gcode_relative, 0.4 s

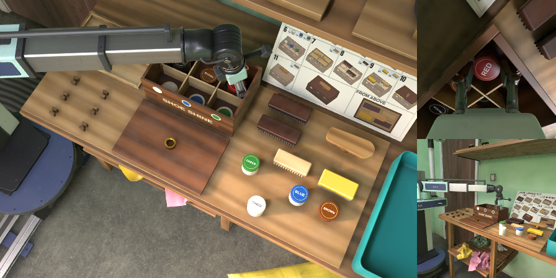R 750 399 60, 9 11 -99, 76 -65 0, 50. Base. Camera 988 -167 1236, -18 31 -93, 89 46 -2

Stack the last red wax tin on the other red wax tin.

G91 G1 X0.3 Y0.1 Z-0.3 A0.0 B0.0 C0.0 S65.3
